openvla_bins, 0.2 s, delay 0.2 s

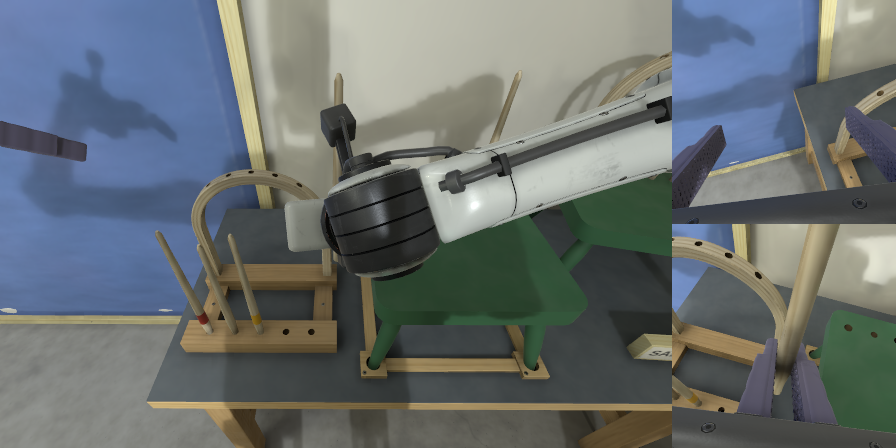R 0 -5 457, -11 -1 99, 99 -10 11, 15. L -413 -103 416, 10 -2 99, 99 9 -10, 128. Base. Head 0 42. Camera 603, 0 -74 -67

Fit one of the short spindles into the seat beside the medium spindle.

128 128 128 128 128 128 0 128 128 128 128 128 128 255 128 128 128 128 128
